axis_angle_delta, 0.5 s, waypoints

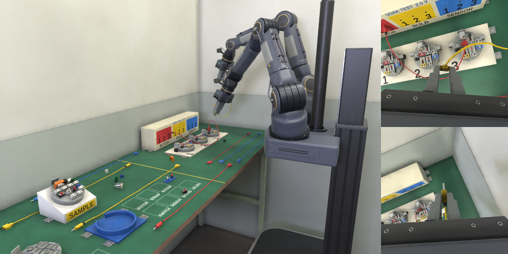R 564 -298 320, 42 -15 -89, -34 -94 0, 10. L 490 -85 164, 43 6 -90, -29 -94 -20, 18. Base. Camera -156 1398 483, 46 -85 -24, -88 -48 -1

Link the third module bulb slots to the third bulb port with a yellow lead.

right position: 3.9 1.4 2.9; rotation: 0.01 -0.02 1.00 18.7; gripper: 0.0
left position: 2.0 -5.7 -4.5; rotation: -0.58 -0.58 0.57 24.7; gripper: 0.1
base: 0.0 0.0 0.0
